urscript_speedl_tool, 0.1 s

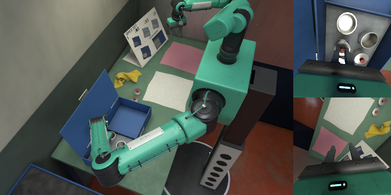R 177 915 1231, 0 100 -1, -95 0 -31, 44. L -247 1192 612, 0 100 0, 93 0 -37, 16. Base. Camera 2135, -1 78 62, 100 1 0

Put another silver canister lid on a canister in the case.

speedl(in_tool([0.000, 0.000, 0.000, 0.00, 0.00, 0.00]), a=5) # right
rq_move(153) # right
speedl(in_tool([-0.001, 0.000, 0.023, 0.00, 0.00, 0.00]), a=5) # left
rq_move(231) # left
set_base([0.000, 0.000, 0.00])
